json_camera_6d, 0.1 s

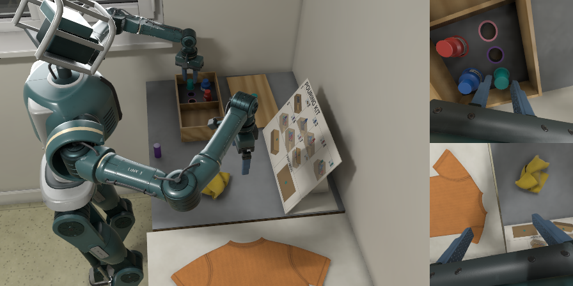R 77 40 1494, -1 69 72, -20 -71 68, 110. L -107 -276 2133, -1 69 72, -93 -27 25, 36. Base. Camera 1421, 1 -69 -72
{"right": {"position": [0.077, 0.040, 1.494], "rotation": [-0.979, 0.139, -0.150, -0.204, -0.707, 0.677], "gripper": 0.110}, "left": {"position": [-0.107, -0.276, 2.133], "rotation": [-0.372, 0.669, -0.643, -0.928, -0.274, 0.251], "gripper": 0.036}, "base": [0.000, 0.000, 0.000]}

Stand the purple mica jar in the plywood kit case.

{"right": {"position": [0.077, 0.040, 1.494], "rotation": [-0.979, 0.139, -0.150, -0.204, -0.707, 0.677], "gripper": 0.110}, "left": {"position": [-0.112, -0.279, 2.099], "rotation": [-0.364, 0.671, -0.646, -0.931, -0.269, 0.246], "gripper": 0.039}, "base": [0.000, 0.000, 0.000]}
